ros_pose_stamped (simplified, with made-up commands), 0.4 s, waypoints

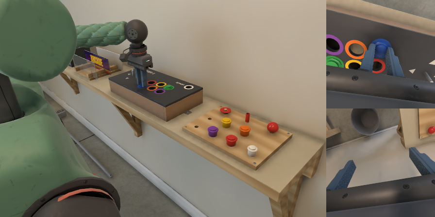R 657 -339 320, 0 0 -100, 0 100 0, 110. L 543 410 85, 0 0 -100, -7 100 0, 23. Camera 60 -426 491, 50 72 -49, 80 -60 -7
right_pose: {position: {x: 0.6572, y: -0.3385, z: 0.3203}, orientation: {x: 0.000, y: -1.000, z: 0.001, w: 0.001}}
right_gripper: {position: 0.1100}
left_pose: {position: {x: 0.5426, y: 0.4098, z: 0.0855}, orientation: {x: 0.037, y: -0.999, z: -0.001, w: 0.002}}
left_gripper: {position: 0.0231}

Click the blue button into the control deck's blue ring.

right_pose: {position: {x: 0.6567, y: -0.3387, z: 0.3202}, orientation: {x: 0.000, y: -1.000, z: 0.000, w: 0.001}}
left_pose: {position: {x: 0.5419, y: 0.4101, z: 0.0881}, orientation: {x: 0.037, y: -0.999, z: 0.001, w: -0.002}}
left_gripper: {position: 0.0381}
